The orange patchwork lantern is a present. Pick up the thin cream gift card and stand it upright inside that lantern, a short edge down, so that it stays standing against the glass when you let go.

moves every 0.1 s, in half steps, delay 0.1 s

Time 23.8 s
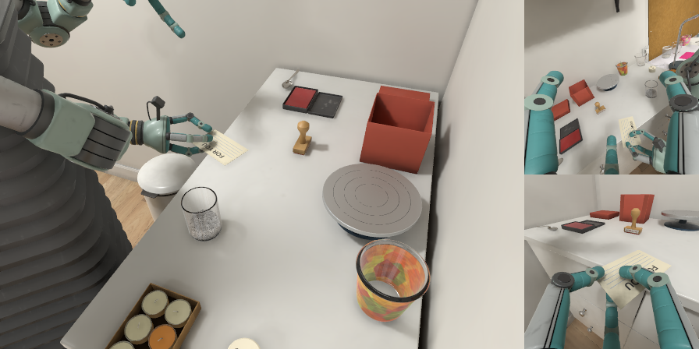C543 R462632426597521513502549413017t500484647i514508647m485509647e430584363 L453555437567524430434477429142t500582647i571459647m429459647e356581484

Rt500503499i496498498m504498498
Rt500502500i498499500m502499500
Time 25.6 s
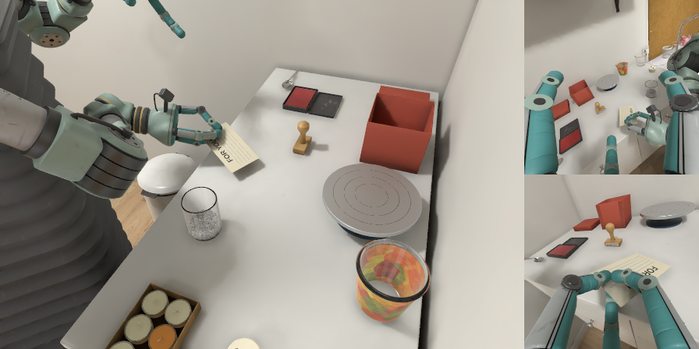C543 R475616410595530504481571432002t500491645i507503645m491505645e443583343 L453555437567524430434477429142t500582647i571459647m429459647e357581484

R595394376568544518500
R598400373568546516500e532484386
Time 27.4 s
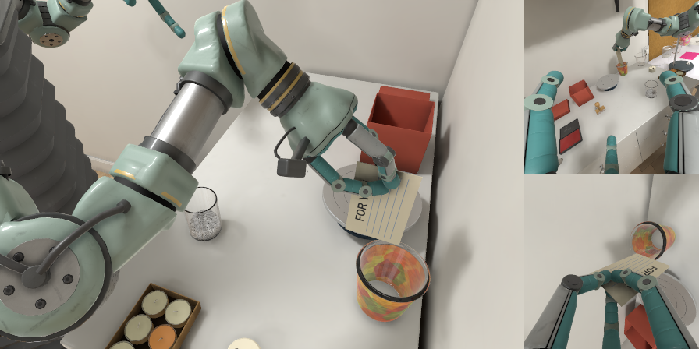C543 R538576326574561471471567568001t500491645i507503645m491505645e456564290 L453555436567524430434477429142t500582647i571459647m429459647e356581484

R535500452504506499500
R521498471
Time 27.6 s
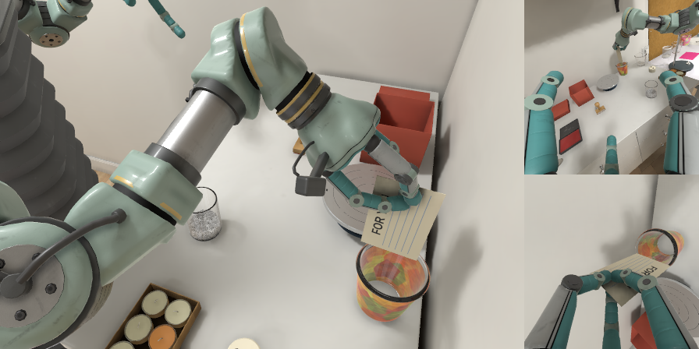C543 R542577320573562471473566570001t500491645i507503645m491505645e456561286 L453555436567524430434477429142t500582647i571459647m429459647e356581484

R508498486
hold
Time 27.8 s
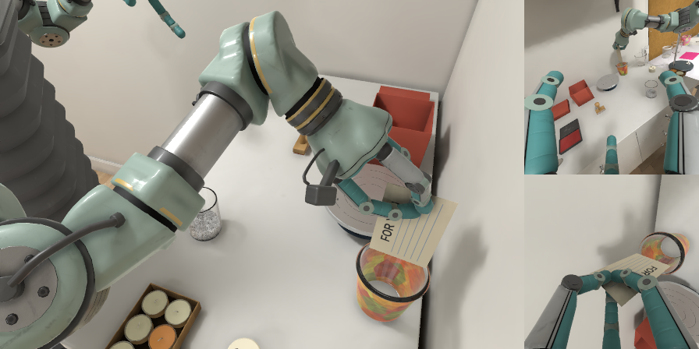C543 R544577318573562470474565571001t500491645i507503645m491505645e456560285 L453555436567524430434477429142t500582647i571459647m429459647e356581484

hold
hold
hold
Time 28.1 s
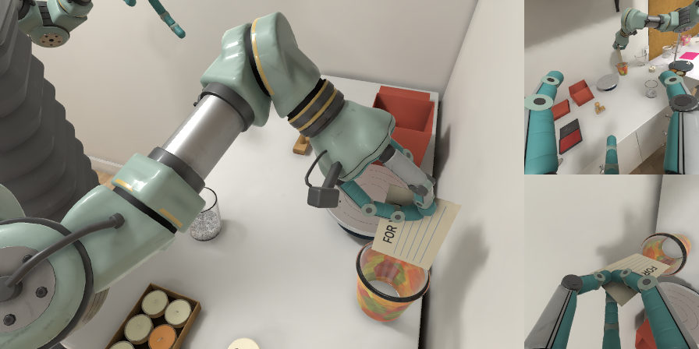C543 R544577318573561470474566571001t500491645i507503645m491505645e456560285 L453555436567524430434477429142t500582647i571459647m429459647e356581484

hold
R495496503
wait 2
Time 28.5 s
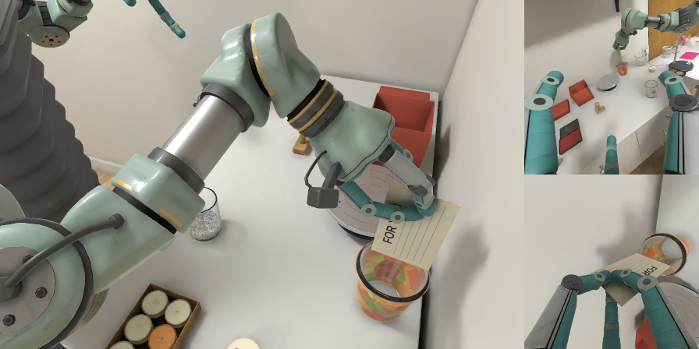C543 R544577318573561470474566571001t500491645i507503645m491505645e456560285 L453555436567524430434477429142t500582647i571459647m429459647e356581484

hold
hold
R498502501
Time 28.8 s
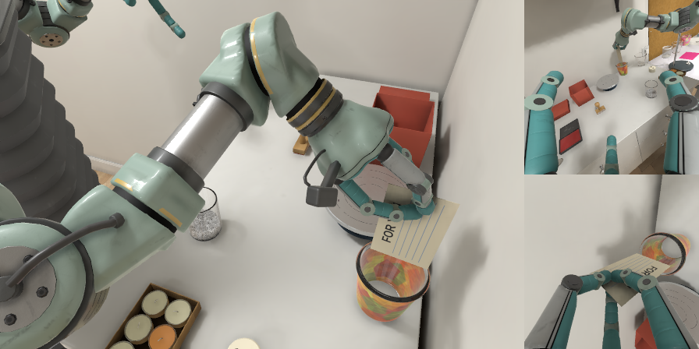C543 R544577318573561470474566571001t500491645i507503645m491505645e456560285 L453555436567524430434477429142t500582647i571459647m429459647e356581484

R498508499501498502500
R496520499i494499497m506496497
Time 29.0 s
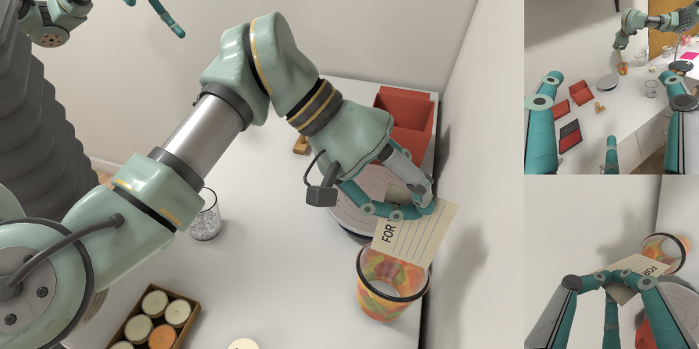C543 R544577318573561470474566571001t500491645i507503645m491505645e456560285 L453555436567524430434477429142t500582647i571459647m429459647e356581484

R497532497501498504500
R496546499
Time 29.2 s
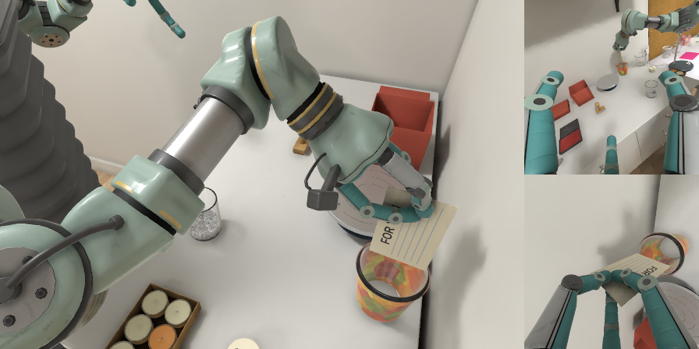C543 R544579318573562471473565571001t500491645i507503645m491505645e456560285 L453555436567524430434477429142t500582647i571459647m429459647e356581484

R496556499i495498497
R498562501
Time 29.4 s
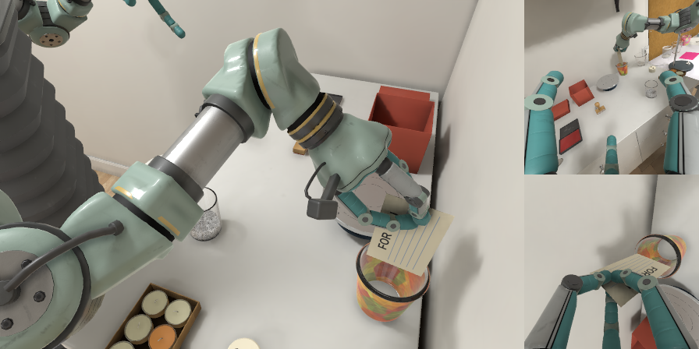C543 R544583318572563471472565571001t500491645i507503645m491505645e455561284 L453555436567524430434477429142t500582647i571459647m429459647e356581484

R498560499
R498548499
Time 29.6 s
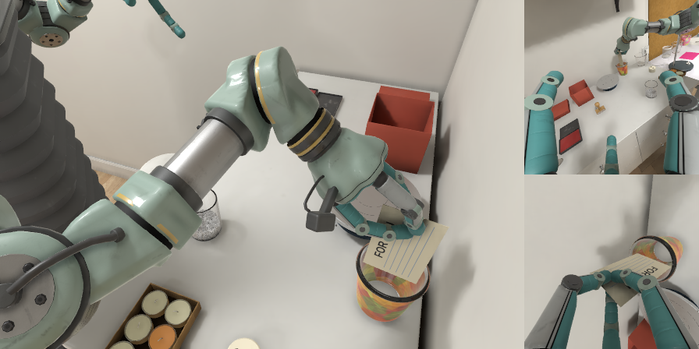C543 R544587318572563471472565571001t500491645i507503645m491505645e454562284 L453555436567524430434477429142t500582647i571459647m429459647e356581484

R496534499
R496518501
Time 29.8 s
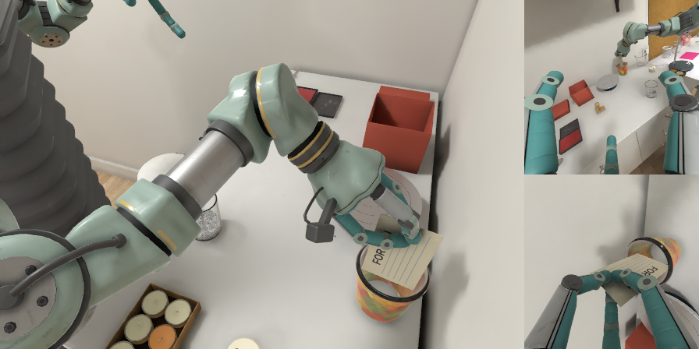C543 R544591318572563471472565571001t500491645i507503645m491505645e453563284 L453555436567524430434477429142t500582647i571459647m429459647e356581484

hold
hold
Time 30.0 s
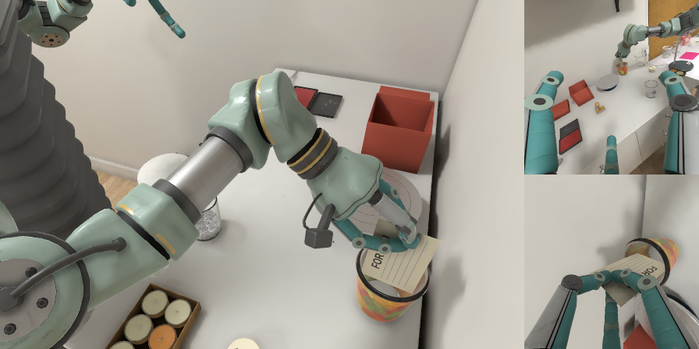C543 R544593318572563471472565571001t500491645i507503645m491505645e453564284 L453555436567524430434477429142t500582647i571459647m429459647e356581484

hold
R498498499
R498500499
R498502499
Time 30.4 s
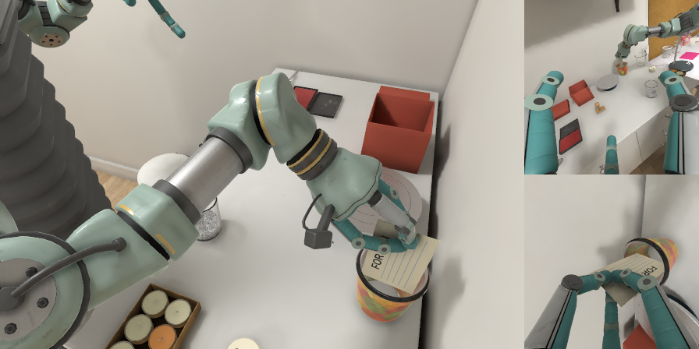C543 R544593318572563471472565571001t500491645i507503645m491505645e453564285 L453555436567524430434477429142t500582647i571459647m429459647e356581484

R498504499
R498506499
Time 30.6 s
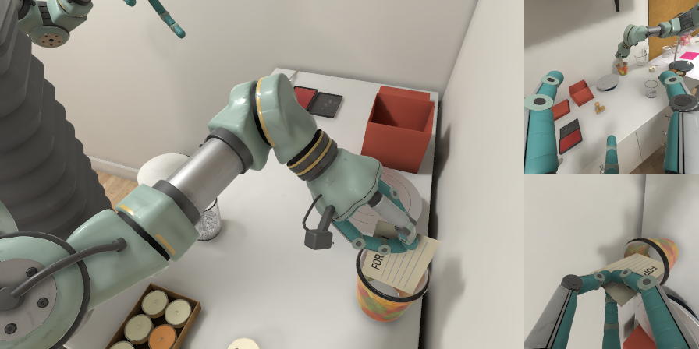C543 R544593318572563471472565571001t500491645i507503645m491505645e453564285 L453555436567524430434477429142t500582647i571459647m429459647e356581484

R498506499
R496508501
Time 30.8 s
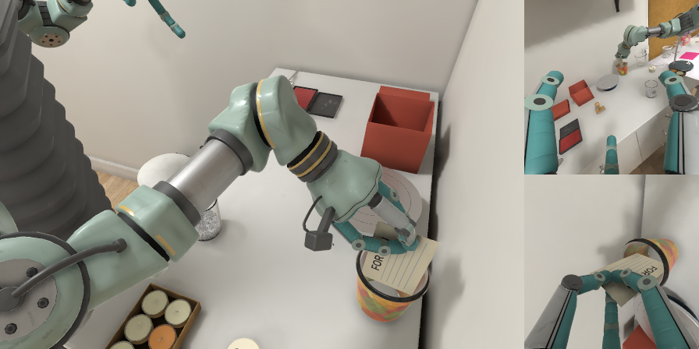C543 R544594318572563471472565571001t500491645i507503645m491505645e453564285 L453555436567524430434477429142t500582647i571459647m429459647e356581484

R496506501
R496508501
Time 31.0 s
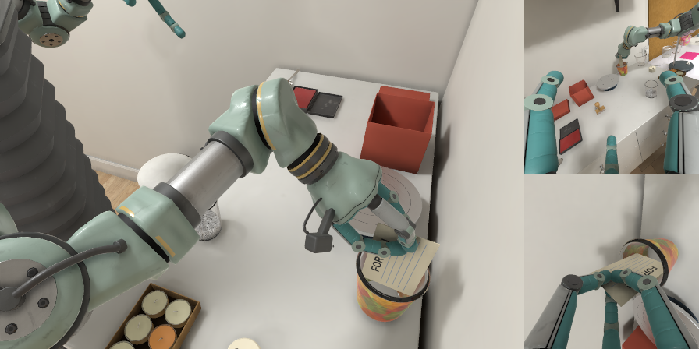C543 R544595318572563471472565571001t500491645i507503645m491504645e452564285 L453555436567524430434477429142t500582647i571459647m429459647e356581484

R498496499
Ri495500498m507498497
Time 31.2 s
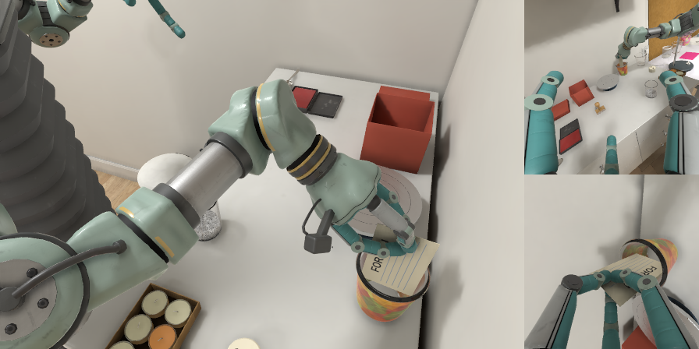C543 R544595318572563471472565571001t500491645i507502644m490504645e452564285 L453555436567524430434477429142t500582647i571459647m429459647e356581484

Ri496499498
hold
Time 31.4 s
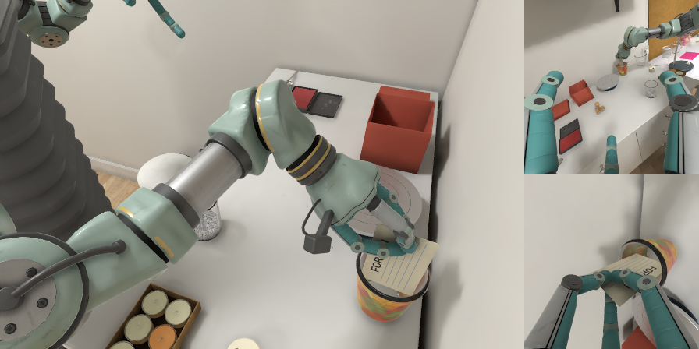C543 R544595318572563471472565571001t500491645i507502644m490504645e452564285 L453555437567524430434477429142t500582647i571459647m429459647e356581484

hold
hold
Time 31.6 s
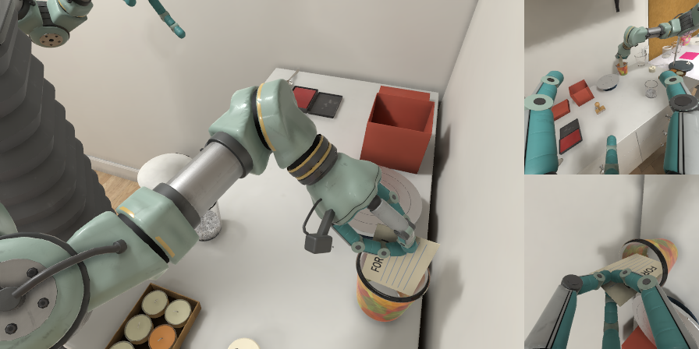C543 R544595318572563471472565571001t500491645i507502645m491504645e452564285 L453555436567524430434477429142t500582647i571459647m429459647e356581484

Rt500502499i497499498m505499498
Rt500501500i499500500m501499500
Rt500499500i501500500m499500500
Rt500497500i502501500m498501500
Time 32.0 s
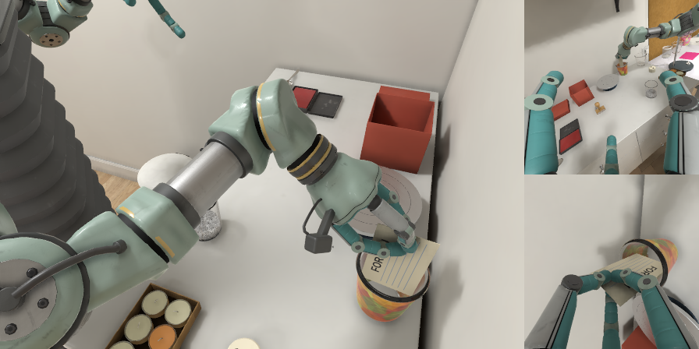C543 R544595318572563471472565571003t500490645i508503645m489505646e452564285 L453555436567524430434477429142t500582647i571459647m429459647e356581484

Rt500496500i503502500m497502500
Rt500495500i505503500m496503500
R496496501t500488501i511508501m491506500
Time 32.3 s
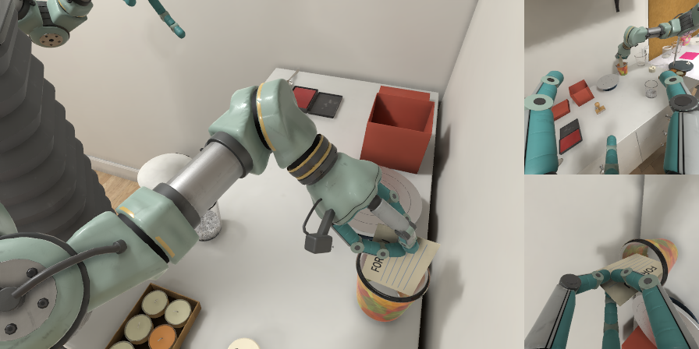C543 R544595318572563471472565571007t500488645i509504645m488506646e452564285 L453555436567524430434477429142t500582647i571459647m429459647e356581484

Rt500489501i511508501m491506500
Ri509506502m493505501
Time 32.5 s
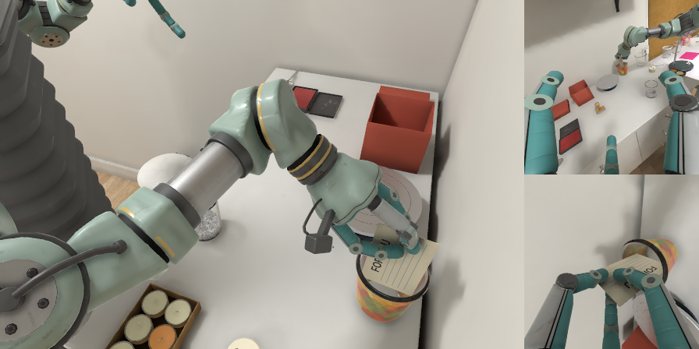C543 R544595318572563471472565571015t500484645i513506645m485508646e452564285 L453555436567524430434477429142t500582647i571459647m429459647e356581484

Rt500496501
hold
